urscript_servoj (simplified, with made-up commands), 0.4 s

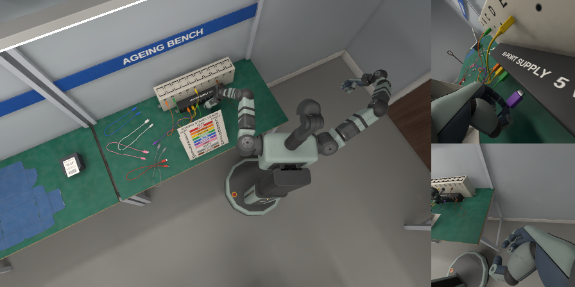R joints 141 49 -14 64 -33 -80 5, 446 -433 1146, -53 60 -60, 82 18 -54, 10, tips 14 23 91, 14 55 91, 6 37 62, -8 34 56. L joints 92 -6 -24 69 14 -35 114, 506 399 835, 11 5 -99, 43 -90 1, 0, tips 14 -34 90, 15 -47 92, 5 -38 54, -9 -36 48. Torso joints 827. Base. Camera -307 412 2523, 30 -3 -95, -3 -100 2
right: servoj([2.4600, 0.8509, -0.2447, 1.1201, -0.5779, -1.3998, 0.0874])
right: rq_move(223)
right: set_thumb([0.014, 0.023, 0.091])
right: set_index([0.014, 0.055, 0.091])
right: set_middle([0.006, 0.037, 0.062])
right: set_ring([-0.008, 0.034, 0.056])
left: servoj([1.5991, -0.1045, -0.4110, 1.2087, 0.2359, -0.6119, 1.9886])
left: rq_move(255)
left: set_thumb([0.014, -0.034, 0.090])
left: set_index([0.015, -0.047, 0.092])
left: set_middle([0.005, -0.038, 0.054])
left: set_ring([-0.009, -0.036, 0.048])
set_torso([0.827])
set_base([0.000, 0.000, 0.0000])

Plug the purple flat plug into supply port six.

right: servoj([2.4578, 0.8506, -0.2423, 1.1186, -0.5771, -1.4002, 0.0877])
right: set_thumb([0.014, 0.022, 0.091])
right: set_middle([0.006, 0.036, 0.062])
left: servoj([1.5783, -0.0888, -0.4213, 1.1454, 0.2342, -0.6490, 1.9749])
left: rq_move(254)
left: set_thumb([0.016, -0.038, 0.089])
left: set_index([0.016, -0.043, 0.090])
set_base([0.000, 0.000, -0.0002])
